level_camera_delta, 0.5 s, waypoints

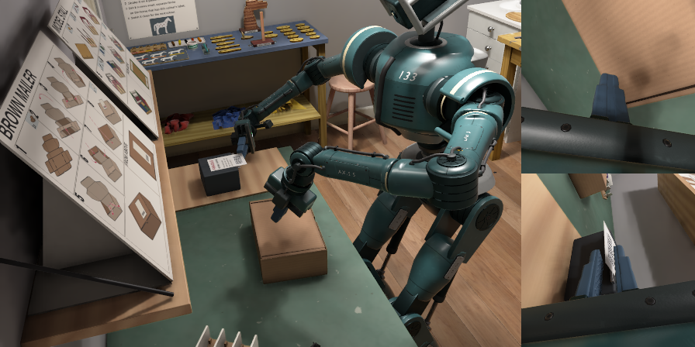R -131 799 1449, -11 8 -99, -11 -99 -7, 16. L -23 733 1003, -37 89 27, 70 46 -55, 0. Base. Camera 884, -4 52 85, 100 9 0

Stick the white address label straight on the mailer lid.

R500500501500500500484 L500500500500500500501 B500500500
